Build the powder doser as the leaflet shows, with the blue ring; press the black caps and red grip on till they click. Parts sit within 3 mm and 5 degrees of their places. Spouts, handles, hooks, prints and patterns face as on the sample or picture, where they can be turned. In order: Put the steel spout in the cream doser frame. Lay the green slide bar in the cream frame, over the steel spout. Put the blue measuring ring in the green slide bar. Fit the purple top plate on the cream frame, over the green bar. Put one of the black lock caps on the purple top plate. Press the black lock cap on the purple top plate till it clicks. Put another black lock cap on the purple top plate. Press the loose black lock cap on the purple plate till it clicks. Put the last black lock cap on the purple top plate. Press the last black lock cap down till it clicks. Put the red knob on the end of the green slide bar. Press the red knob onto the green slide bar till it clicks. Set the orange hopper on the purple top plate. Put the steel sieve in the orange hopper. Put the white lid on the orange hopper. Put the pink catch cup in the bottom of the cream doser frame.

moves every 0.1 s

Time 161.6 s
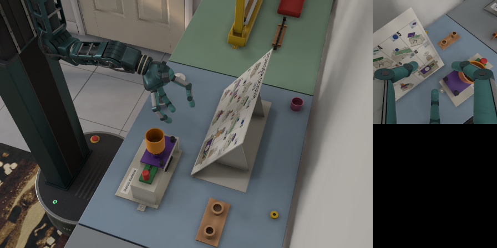C552 R492728441549575456413547485080t500452652i542524652m458524652e394711497

R510519525489488508500
R508523526489488508500
R505527526489488507500
R502530528490487508500
R499531529491487509500
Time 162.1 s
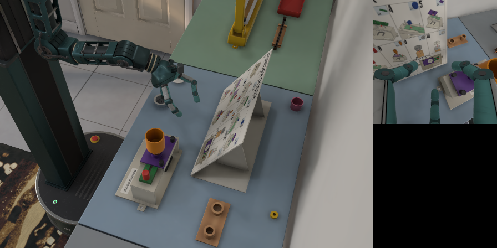C552 R496741456548572450414526455080t500452652i542524652m458524652e391711496

R495531531492487509500
R492530533493487510500
R488528534493487510500
R485527534493487511500
R483526534494487511500
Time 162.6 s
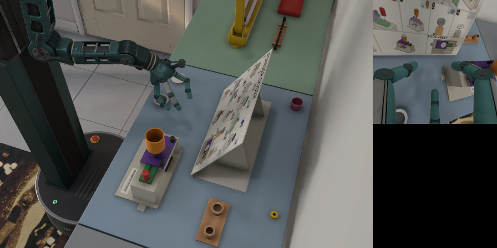C552 R491757474546574450425502434080t500452652i542524652m458524652e386710493

R482526535495487512500
R481525535495487512500
R481523534495487511500
R482520531496489510500
R483518528496490509500
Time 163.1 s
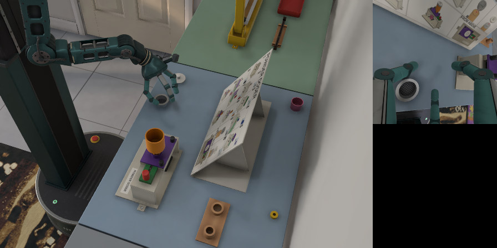C552 R481769492542578453444481419080t500452652i542524652m458524652e384710489

R485516524497491508500
R487514521498492507500
R490511517499494506500
R492508513499496505500
R495506508500497503500
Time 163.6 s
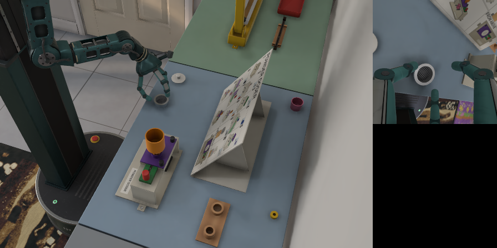C552 R475775502539580454458472414080t500452652i542524652m458524652e387710486

R497504505500498502500
hold
hold
hold
hold
hold
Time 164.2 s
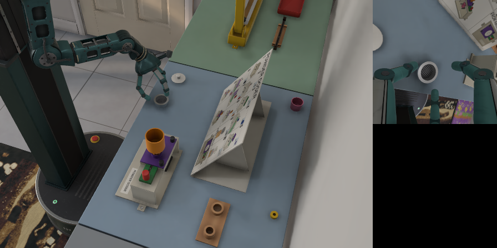C552 R474776504538581455460470413080t500452652i542524652m458524652e387710486

R502505498
R503509496
R505513494
R507515492500499499500t500503500i498499500m502499500
R506513494t500508500i493496500m507496500
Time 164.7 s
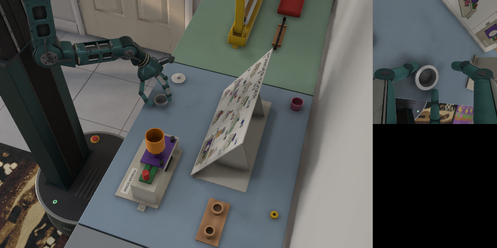C552 R477781501539581455461471413078t500453652i541524652m459524652e389711488

R504509496t500512500i490494500m510494500
Rt500501500i498499500m502499500
R500502499t500504499i494497499m506496499
Rt500509498i489494497m512493497
Rt500514496i485491495m516491495
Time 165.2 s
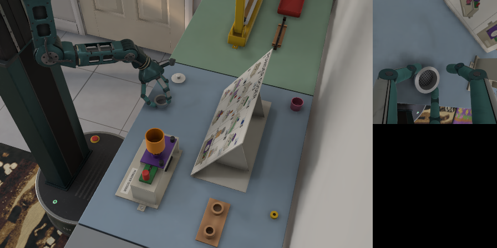C552 R477783500539581455461471413059t500460652i529517651m465520652e389711488

Rt500512497
Rt500516496i491495497m518490495
Ri495497499
hold
Rt500514497
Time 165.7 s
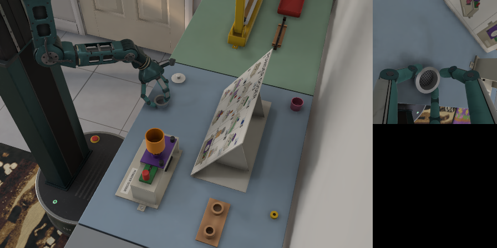C552 R477783500539581455461471413049t500462652i517510647m465520652e389711488

hold
R500500500
R500495500
R500487499
R501474494500501500500
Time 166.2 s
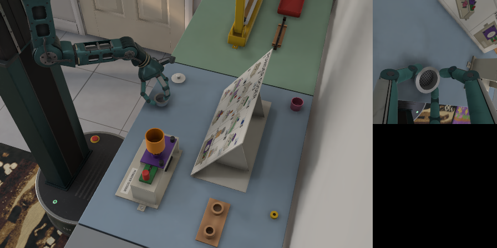C552 R477778500539581455461471413049t500462652i517510647m465520652e388711488

R501465487500503501500
R501463475500506501500
R500465464500507502500
R500468458500508502500
R502471456499508501500
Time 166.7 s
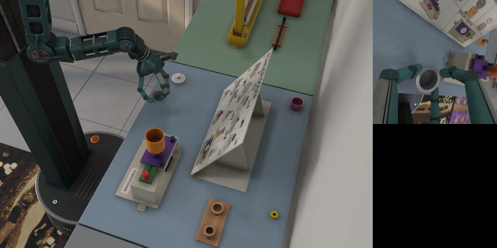C552 R477759483531582452452470418049t500462652i517510647m465520652e384710491

R502471456499508501500
R502469457499507501500
R502467458498506500500
R501466459498506499500
R501467459499505499500
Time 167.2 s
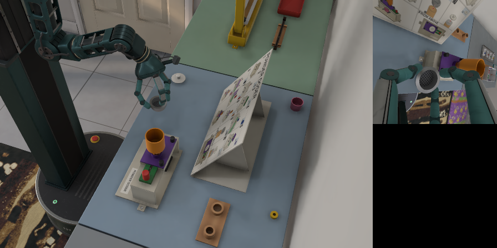C552 R477741460526581448443469424049t500462652i517510647m465520652e391711495

R501468458499505499500
R501472456499506499500
R501478455499506500500
R500485456500506500500
R499490459500506499500
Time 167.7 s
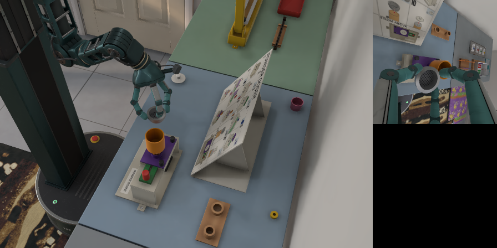C552 R477729439522581446436470429049t500462652i517510647m465520652e406711489

R499495464500506499500
R499498470500505500500
R500500476500505500500
R500501482500504500500
R500502488
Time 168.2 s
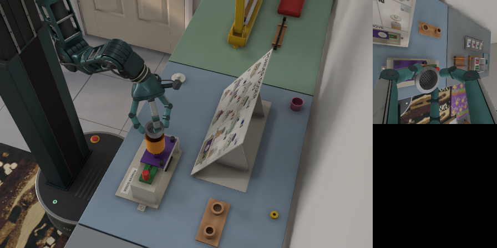C552 R477728422517581444429471436049t500462652i517510647m465520652e412710482

R500501493499501500500
R500501497
hold
hold
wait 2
R499505501
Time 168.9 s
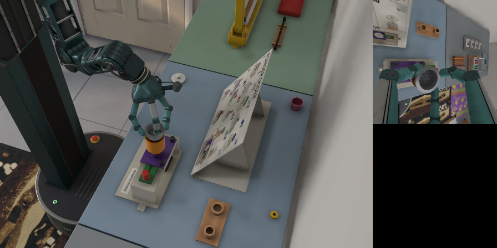C552 R477728421517581443429470436049t500462652i517510647m465520652e413710481

R498508502
R498510502500500501500
R499509501
R500509500
R500508500
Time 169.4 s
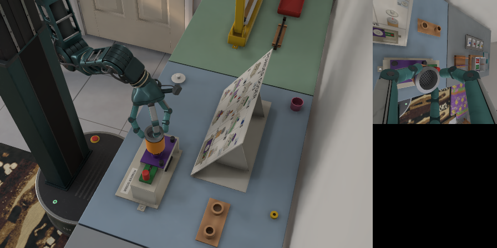C552 R476732422516581443429470436049t500462652i517510647m465520652e411710483

R500505500
hold
hold
R500500500t500511497m515493496
Rt500504499m505497499
R500500499t500499500m499500500
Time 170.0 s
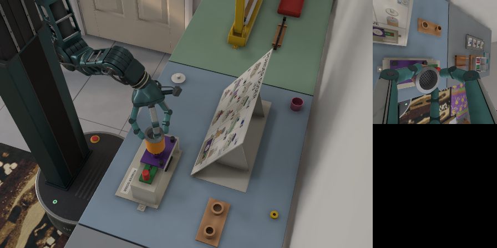C552 R476733422516581443429470436049t500461652i517510647m465520652e411711483

R500500499t500499500i501501500
Rt500498500i502501500m499501500
R500500500t500498500i503502500m499501500
Rt500495500i508505502m495503500
Rt500490500i520512504m491505500
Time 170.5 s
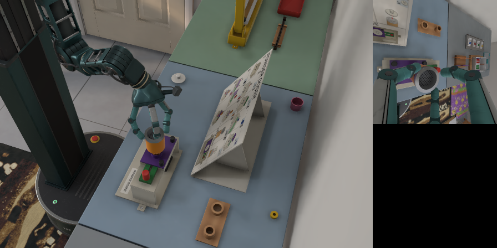C552 R476732421516581443429470436057t500457652i521512647m462522652e411710483

Rt500492500i521512505
Ri517510503m496502500
Rm501500500
Rm501499500
R500500500i502501500
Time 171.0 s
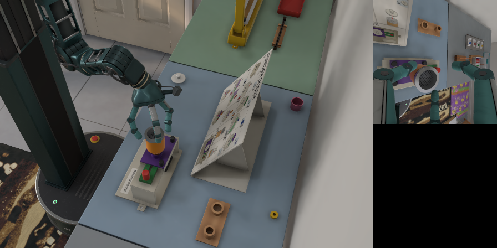C552 R476732421516581443429470436084t500450652i542524652m456525652e411710483

R500496500
R500492502
R501495510501497500500
R502501521502493501500
R503508533503490502500
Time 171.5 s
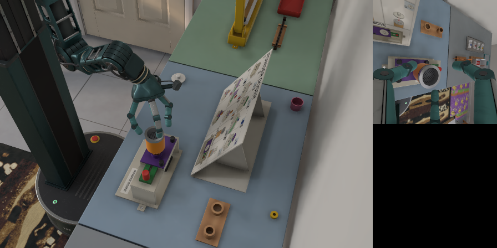C552 R477730426519582445432470433084t500449652i543525652m456525652e411711484

R503515542503487503500t500503500i498499500m502499500
R504519546503485503500t500508500i493496500m507496500
R504521547504485502500t500512500i490494500m510494500
R503521546504485502500t500512500i490494500m510494500
R503521546503485501500t500512500i490494500m510494500
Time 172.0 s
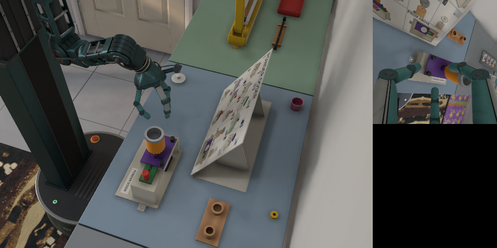C552 R479739450528586456454472416064t500461653i535520652m464521653e403712492

R504522546503485501500t500512500i490494500m510494500
R504522546503485501500t500511500i490494500m510494500
R504521546502485500500t500505500i496498500m504497500
R504521547502484499500t500503500i496498500m505497500
R503521546502484499500t500503499i498499499m503498499
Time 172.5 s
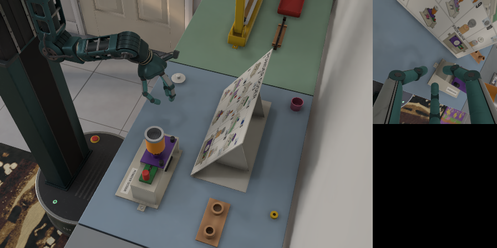C552 R482750476538587468480475405038t500474653i524514652m475514653e394711494

R503521546502485499500t500507498i492495497m508495497
R503521546501485499500t500501500i499500500m501499500
R504521546501485498500t500504499i495497499m506497498
R504522546501484497500t500497501i502501502m498501502
R504522546500484497500m498501501
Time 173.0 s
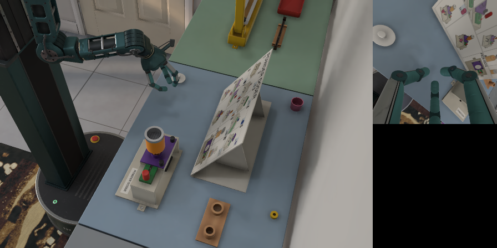C552 R484762502547586481506476403027t500478651i519511651m481511651e392711492

R505520545500485497500
R504519543500486497500
R504518539500487497500
R504516535500489497500
R503514530500490497500
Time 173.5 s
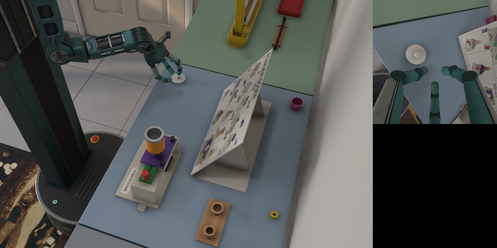C552 R486770522554583492527473407032t500475652i521512652m478512652e397712492

R502512525500492497500
R502510520500493498500
R501508515500495499500
R501505511500497499500
R500504506500498499500
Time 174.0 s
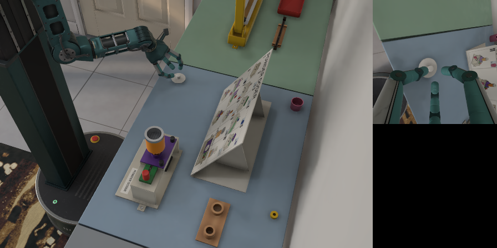C552 R487775535559581498537471412032t500475652i521512652m478512652e401712493

R500502503
hold
hold
hold
hold
R503505499
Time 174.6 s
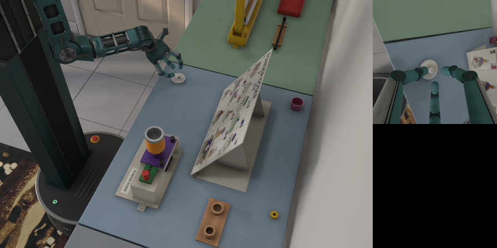C552 R487776535559581499538471412032t500475652i521512652m478512652e401712493

R506510499
R509514499
R511516500t500502500i498499500m502499500
R509514500t500508500i493496500m507496500
R506509500t500512500i490494500m510494500
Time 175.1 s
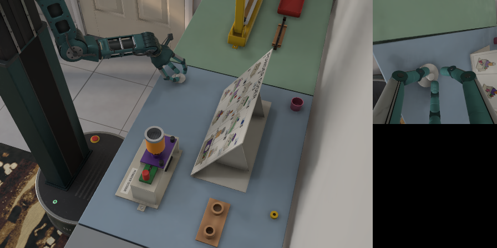C552 R492782535559581499538471412024t500480652i518510653m482511653e407711495

R502505499t500502499i498499499m502499499
Rt500504498i493496497m507496497
R500502500t500508495i489494493m512493493
Rt500512494i485492491m516491491
Ri490494494m514492492
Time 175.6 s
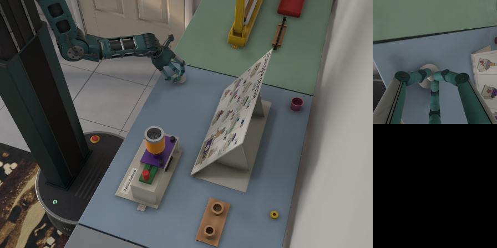C552 R492783535559581499538471412009t500483651i505503647m486508651e407711496

Rt500512495
Ri497498499
hold
Ri497498498
hold
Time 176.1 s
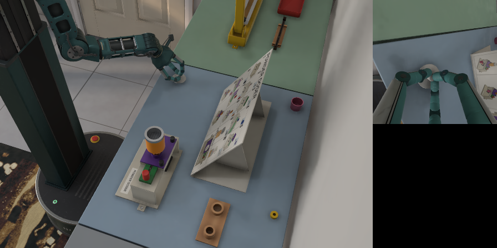C552 R492783535559581499538471412008t500484652i503502646m486508651e407711496

R500500500
R500495500
R500487498
R499476492500502501500
R497468484500505502500
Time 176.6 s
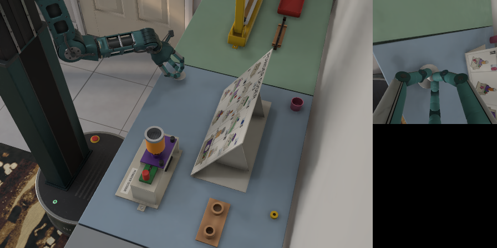C552 R492775533558581498537471411008t500484652i503502646m486508651e405711495

R496466472501509503500
R496469462501512504500i497497497m513491493
R495473456501514504500
R494476454501515504500i496497497m513491493
R494478453501516504500i496497497m513491493
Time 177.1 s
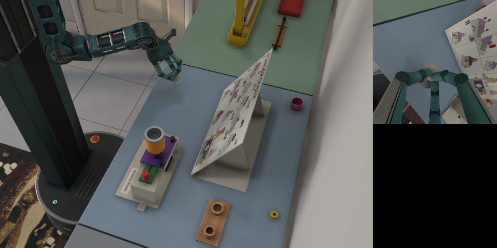C552 R489759511550586487517476404008t500484652i503502646m486508651e398712492

R494479453500516503500i496497497m513491493
R495479453500516502500i496497497m513491493
R495479452499516502500i496497497m513491493
R494480452499517502500i496496497m513491493
R494479453499517502500i496496497m513491493
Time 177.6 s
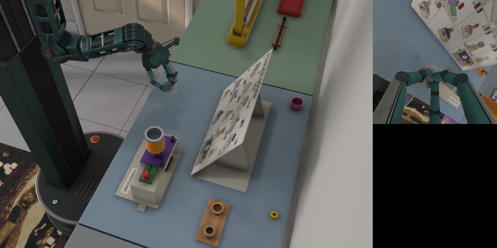C552 R485747485541588474489477403008t500484652i503502646m486508652e396712493

R495479453498516501500i496496497m512491493
R495479452497516500500i496496497m512490493
R495479452497516500500i496496497m512490493
R495479453498516500500i496496497m512490493
R495479453497516499500i496496496m512490493
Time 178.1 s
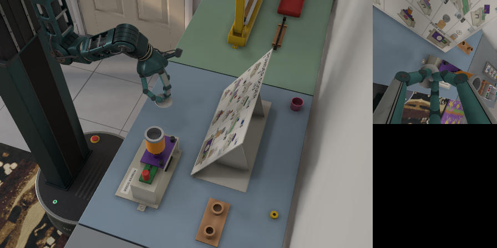C552 R481735459531587461461474412008t500484652i503502646m486508652e403712492

R494479453497516499500i496496496m512490493
R494480454497516499500i496496496m512490493
R495481455497515498500t500510495i498497497m510491494
R495483459496513498500t500509496i499497498m509492495
R495487463496512498500t500507497i501498500m507493496
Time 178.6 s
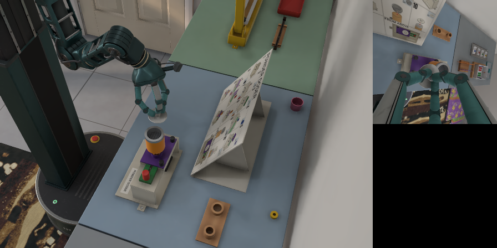C552 R478724435522583449438471427007t500484652i501501644m485508652e411711485

R496492469497511498500i503500502m507492496
R497497473498509498500t500508496i503499501m508492495
R498503480498506499500t500509496i502501502m508492495
R498507487498504499500i500500501m509492495
R499508494m509491495
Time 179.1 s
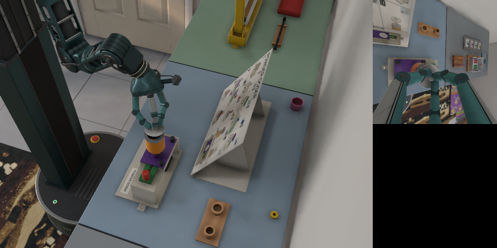C552 R476724423517581444429471436008t500484652i504502647m485508652e413710481

R500507498i499499499m509491494
Rt500510495m509491494
Rm509491494
Ri499499499m509491494
Ri498499499m510490494
Rm510490494
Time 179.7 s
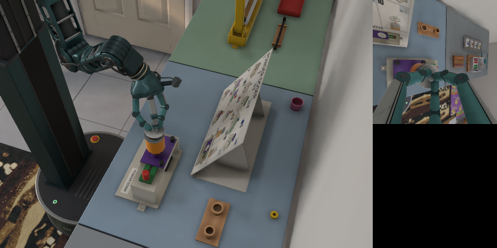C552 R476725423517581444429470436008t500484652i503502646m485508652e413710482

Rm510490494
Rt500511495i497498498m511490494
Rm511490494
R500502500m511489493
R499505501m511489493
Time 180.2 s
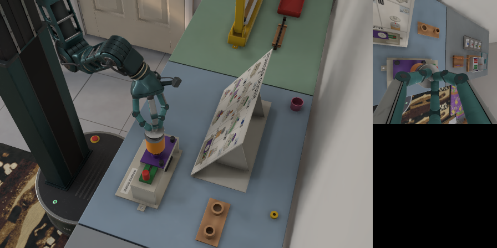C552 R476725423517581444429471436008t500484652i503502646m485508652e413710482

R498509502m511489493
R498510502m511489493
R499509500m511489493
R500507500i497497497m511489493
Rm511489493
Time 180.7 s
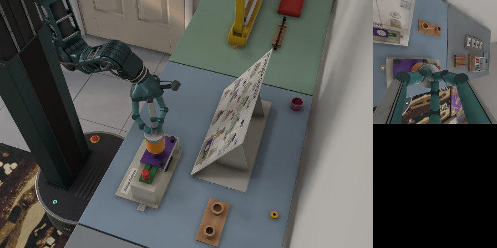C552 R475729424517581444429470436008t500484652i503502646m485508652e411711484

Rm511489493
Rm511489493
Rt500508496i497498498m509492495
R500500499t500503499i500500501m503497499
R500499499t500499500i502501502m499500500
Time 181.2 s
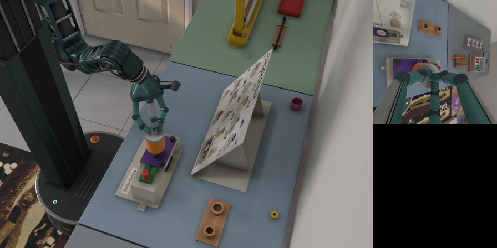C552 R475729424517581444429470436007t500484652i501501645m485509652e411711484

Rt500499500i503502502
Rt500498500i504502501m499501500
Rt500498499i504502500m498501499
R500500500t500494500i509505502m495503500
Rt500493500i513508504m494504500
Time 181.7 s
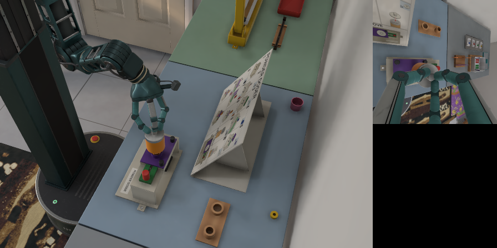C552 R475729423517581444429470436016t500479652i507504647m482510652e411711483

Ri513508505
Ri510506504m498501500
Ri506504502
R500500500i504502501
R500495500
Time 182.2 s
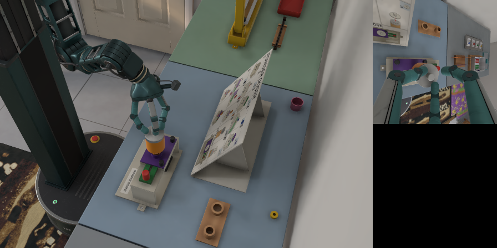C552 R475729423517581444429470436034t500474652i521512652m478513652e411710483

R502489500t500497500i504502500m497502500
R509481504499501499500t500491500i508505500m492504500
R519476509t500486500i513507500m488507500
R527477514498500498500m490506500
R531481516497500497500
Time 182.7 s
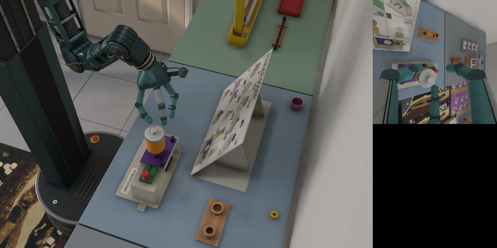C552 R483718427518579442428471437059t500461652i533519652m468519652e418709480

R525487513
R516492508499500499500
R506497503499500499500
R501500501
hold
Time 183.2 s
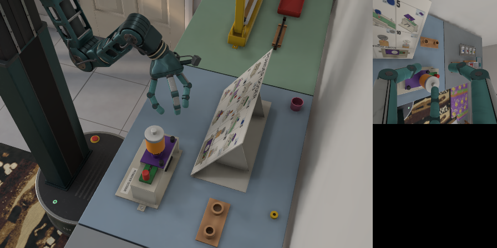C552 R490714431520577440427471438064t500459652i535520652m465520652e423708480

R500501500
hold
hold
B503500500
B510500500
B522500500
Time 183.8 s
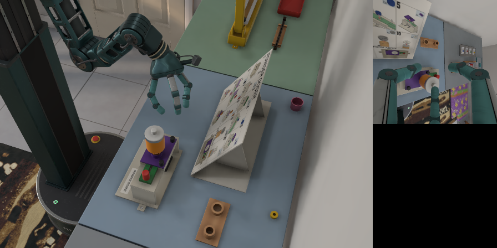C552 R491713430520577440427471438064t500459652i535520652m465520652e424708479

B533500500
B543500501
B552500501
B559500501
B564500500
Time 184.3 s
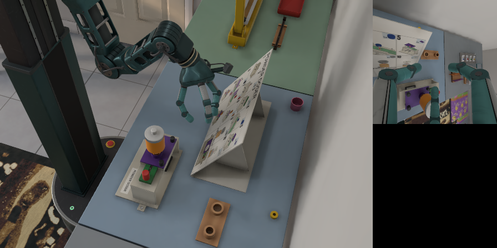C552 R515714422520577440427471438064t500459652i535520652m465520652e447708471

B566500500
B566500500
B565500501
B562500501
B556500501
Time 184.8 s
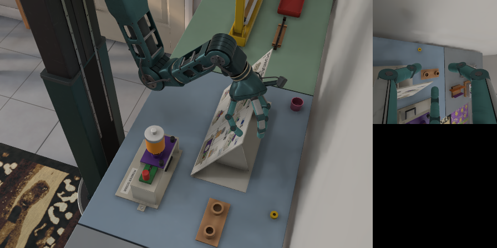C552 R548714410520577440427471438064t500459652i535520652m465520652e480708458

B548500500
B539500500
B529500500
B517500500
B506500500
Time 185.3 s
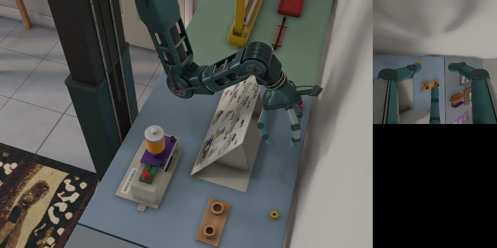C552 R566714403520577440427470438064t500459652i535520652m465520652e498708452

hold
hold
hold
hold
hold
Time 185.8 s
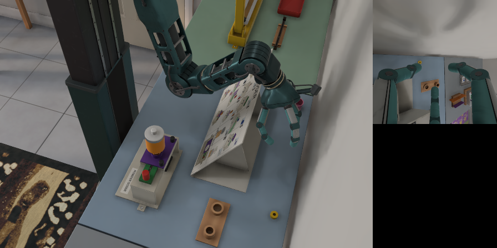C552 R566713403520577440427471438064t500459652i535520652m465520652e498708452

hold
hold
hold
R499504500
R500511500e500509500
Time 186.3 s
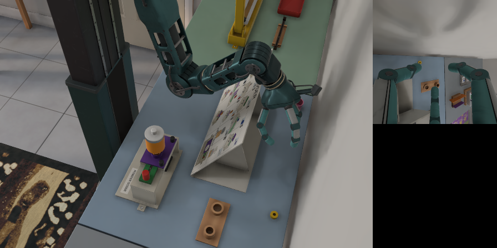C552 R566714403520577440427471438064t500459652i535520652m465520652e498708452

R501519500e501517499
R501523500e501521499
R500521500e501520499
R500516500e503518498
hold
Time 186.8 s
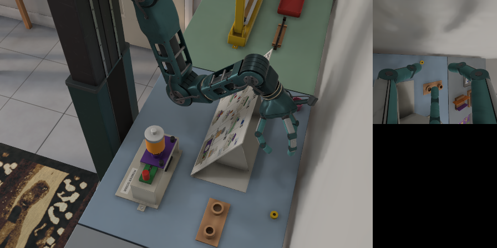C552 R566724403520577440427471438064t500459652i535520652m465520652e498718452

R500502500
hold
hold
hold
R503504506501498501500
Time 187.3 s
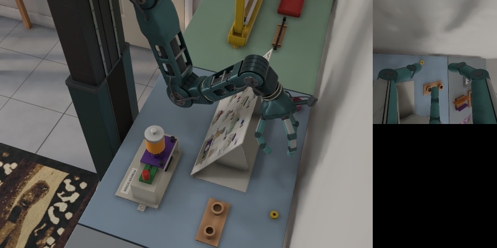C552 R566724403520577440427471438064t500459652i535520652m465520652e498718452

R506507513501496503500
R511512525502492505500
R516516536503489506500
R519519542504487507500
R520520544504485507500
